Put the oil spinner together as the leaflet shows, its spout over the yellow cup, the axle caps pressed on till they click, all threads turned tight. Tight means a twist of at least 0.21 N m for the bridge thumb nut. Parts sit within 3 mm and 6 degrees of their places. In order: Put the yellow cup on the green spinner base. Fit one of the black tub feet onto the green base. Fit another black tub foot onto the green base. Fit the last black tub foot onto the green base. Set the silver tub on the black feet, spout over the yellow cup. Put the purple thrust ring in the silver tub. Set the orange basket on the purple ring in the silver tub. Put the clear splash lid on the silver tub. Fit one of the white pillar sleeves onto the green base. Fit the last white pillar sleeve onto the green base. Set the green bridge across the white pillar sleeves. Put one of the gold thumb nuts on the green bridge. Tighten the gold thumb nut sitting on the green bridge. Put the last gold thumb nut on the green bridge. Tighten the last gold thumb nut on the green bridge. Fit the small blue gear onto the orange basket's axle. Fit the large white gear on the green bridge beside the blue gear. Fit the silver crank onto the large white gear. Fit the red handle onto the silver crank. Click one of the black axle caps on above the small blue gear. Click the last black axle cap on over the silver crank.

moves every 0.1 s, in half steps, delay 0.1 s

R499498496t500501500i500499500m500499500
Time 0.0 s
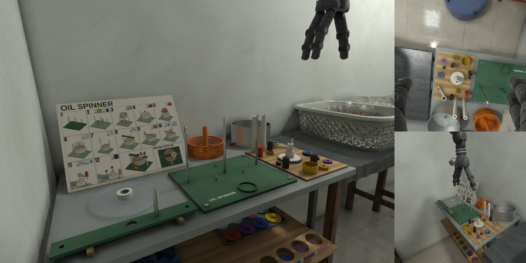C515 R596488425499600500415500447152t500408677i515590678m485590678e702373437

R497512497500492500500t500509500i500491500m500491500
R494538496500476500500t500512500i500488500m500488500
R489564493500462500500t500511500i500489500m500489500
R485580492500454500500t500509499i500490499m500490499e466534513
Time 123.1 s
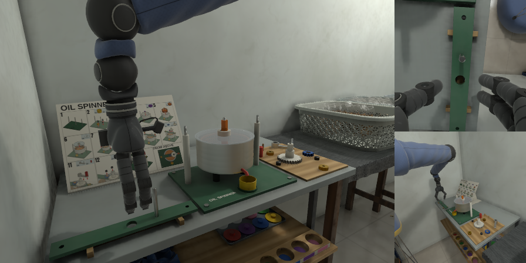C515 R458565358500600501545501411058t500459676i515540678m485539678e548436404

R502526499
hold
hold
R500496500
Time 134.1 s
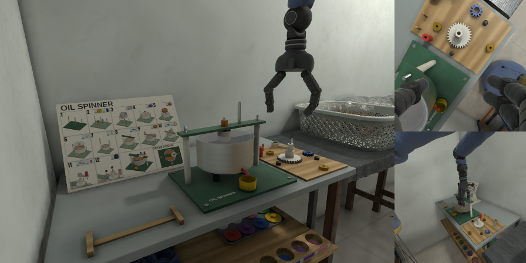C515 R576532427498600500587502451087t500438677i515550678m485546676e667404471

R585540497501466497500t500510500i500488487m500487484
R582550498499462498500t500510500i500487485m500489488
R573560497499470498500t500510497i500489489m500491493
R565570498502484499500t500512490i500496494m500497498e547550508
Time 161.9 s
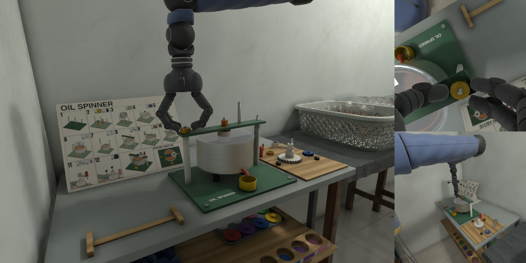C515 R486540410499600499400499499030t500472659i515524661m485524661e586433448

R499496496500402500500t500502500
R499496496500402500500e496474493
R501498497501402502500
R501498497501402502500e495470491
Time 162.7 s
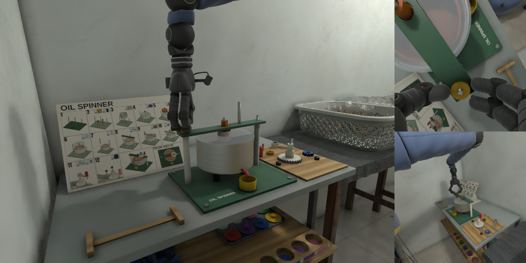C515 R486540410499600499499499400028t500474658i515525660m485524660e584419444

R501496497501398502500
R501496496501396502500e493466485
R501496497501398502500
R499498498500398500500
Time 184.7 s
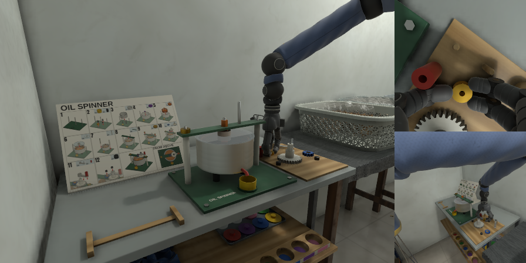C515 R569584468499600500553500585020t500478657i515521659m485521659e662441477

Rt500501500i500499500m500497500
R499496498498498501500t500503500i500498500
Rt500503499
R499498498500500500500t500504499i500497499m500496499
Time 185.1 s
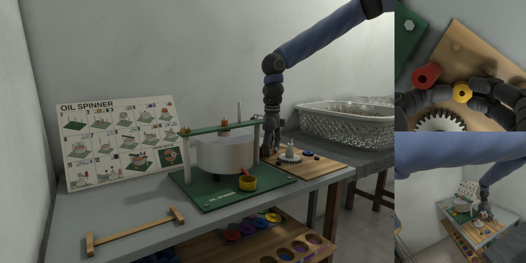C515 R569584468499600500552501585020t500479657i515520659m485521660e662441477

hold
R501496497i500497499
R501494497t500504499i500496499m500495499
R501488497i500497499
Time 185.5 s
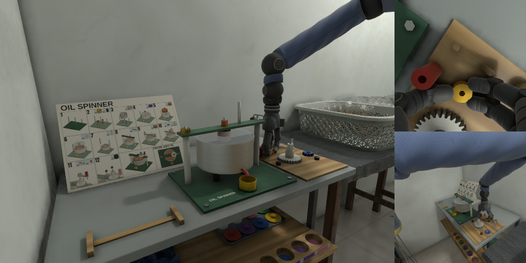C515 R569584468499600500552501585019t500479658i515520659m485521660e662441477

R499466496i500496499m500495498
R499442496
R501416497i500496498
R501400497
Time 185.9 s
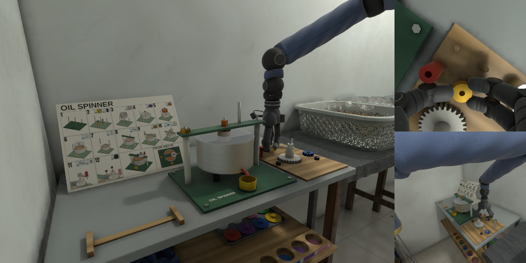C515 R569576468498600500552501585018t500479658i515520660m485520660e666436477

R501392497t500505498m500494497e522448497
R501392496i500495497e520446496
R496392495t500506498m500493497e513446494
R492394490i500494497
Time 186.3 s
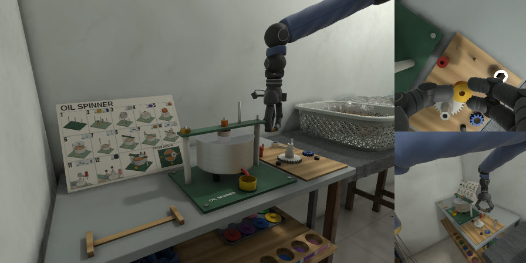C515 R569556468498600500552501585018t500479658i515520660m485520660e670427476

R481402475
R467416456499502498500
R450442437
R438468421499502498500e424480491
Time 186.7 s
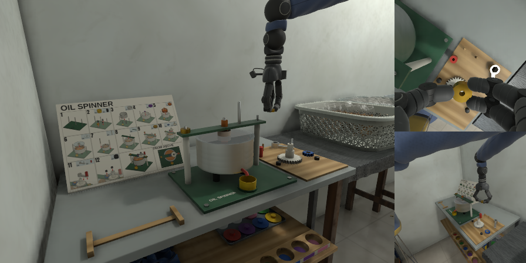C515 R565536463498600500553501585018t500480658i515519660m485520660e669417475

R435488416499504498500e415488490
R438494421e421496490
R455504439500502500500
R472510461
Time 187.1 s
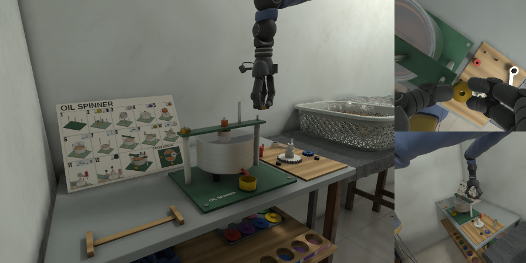C515 R552533447499600500555500584018t500480658i515519660m485520660e652414473

R489510480t500505498
R497504492t500503499i500496498m500495497
hold
hold
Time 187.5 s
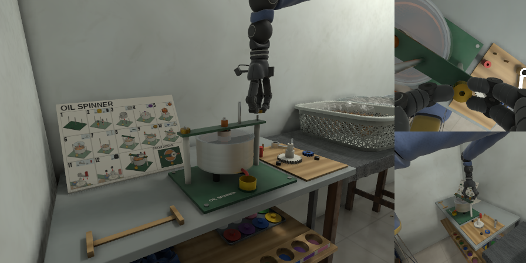C515 R548535442499600500555501584018t500479658i515519660m485520660e647415472

hold
hold
hold
R499498496
R499500496501500497500
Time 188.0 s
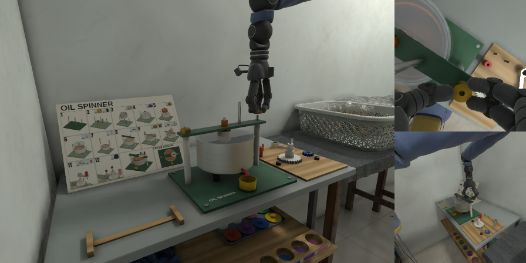C515 R548535442499600500555501584018t500479658i515519660m485520660e647415472

R498502494503500497500
R498504494503500497500
R501506496
R501506497
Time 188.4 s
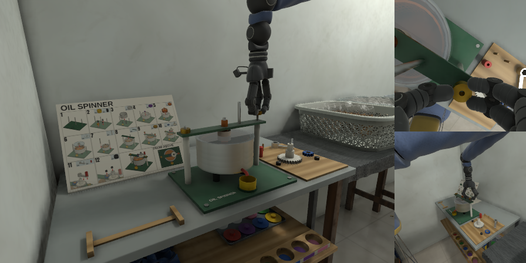C515 R548536442501600501555499584018t500479658i515519660m485520660e644415472

R501506497
R499506498
R499508496
R499508496
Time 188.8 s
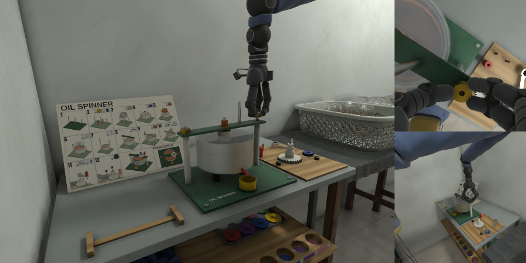C515 R548538442501600501555498584018t500479658i515519660m485520660e644416472

R501508496
R501506497
hold
hold
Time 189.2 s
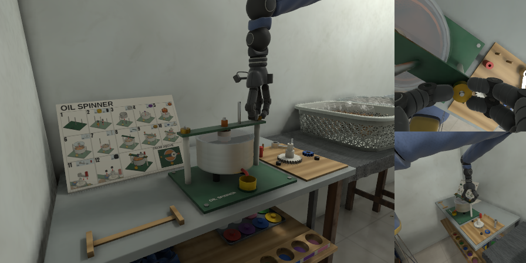C515 R548540442501600501555498584018t500479658i515519659m485520660e643418472

Rt500503499m500496498
R499492496t500501500i500499499m500498499
R499470496t500499500i500501500m500501500e503474495
R499440496t500498500i500502500m500502500e504436486
R499408496t500496500i500504500m500504500e511424484
R501398496t500495500i500505500m500505500e516438486
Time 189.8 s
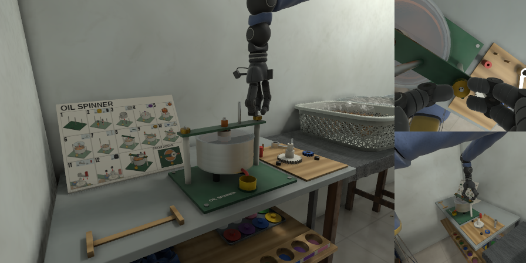C515 R548535442500600501555499584020t500478658i515520659m485521660e644411471

R501412497e515454489
R499436498i500503501e508456487
R500466500e501470489
R499486498
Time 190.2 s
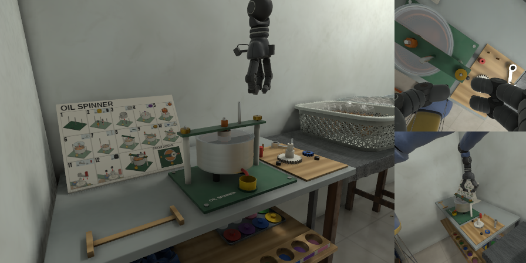C515 R548517441500600501555499584029t500474658i515525659m485525660e647398468

hold
hold
hold
hold
R501498496
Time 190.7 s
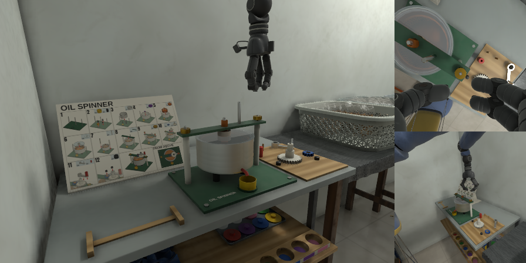C515 R548516442501600501555498584030t500473658i515525660m485526660e647396467

R501498496
R501498496
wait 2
Rt500497503i500503502m500503502
Rt500487512i500516513m500516513
Rt500464520i500540520m500540520
Rt500448516i500550516m500550516
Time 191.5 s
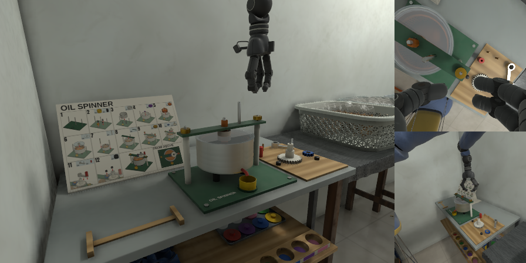C515 R548516441501600501555498584060t500459671i515542673m485542673e647396467

Rt500450506i500544506m500543506
hold
Rt500485497i500515497m500515497
hold
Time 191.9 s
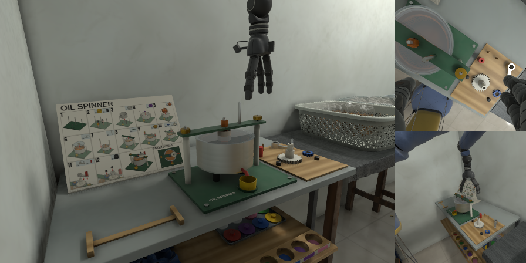C515 R548516441501600501555498584152t500410677i515586679m485585679e647396467

hold
R503496497496498508500t500509500i500492500m500491500
R504496499492494515500t500513500i500488500m500488500
R506498498494490513500t500512500i500489500m500488500
